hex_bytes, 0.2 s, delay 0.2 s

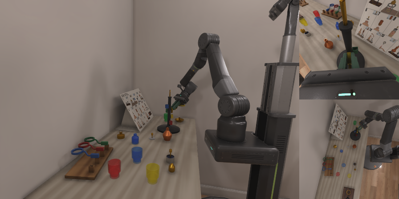R 179 284 1240, -66 63 -40, -52 0 85, 12. Base. Camera 450, 0 18 98, 100 -2 0

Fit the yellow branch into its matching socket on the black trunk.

7847FF86E7F5800809FFF800800800
